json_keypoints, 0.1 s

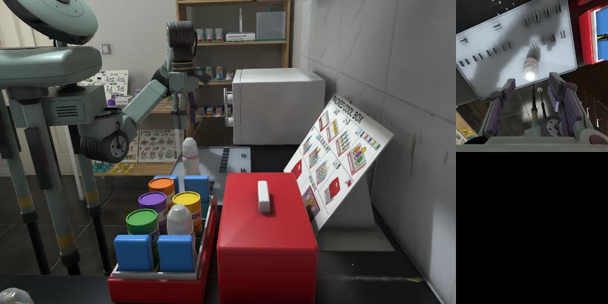R 493 -52 204, 0 0 -100, -49 -87 0, 62. Base. Camera 514 -997 451, 10 93 -35, 99 -12 -3
{"arm": {"points": [492.0, -51.2, 323.8, 512.7, -16.1, 203.7, 472.3, -87.5, 203.9]}, "base": [0.0, 0.0, 0.000]}

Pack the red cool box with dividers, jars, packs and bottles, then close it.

{"arm": {"points": [493.3, -47.8, 309.0, 513.0, -12.4, 188.9, 472.8, -84.0, 189.2]}, "base": [-0.2, 0.1, 0.000]}
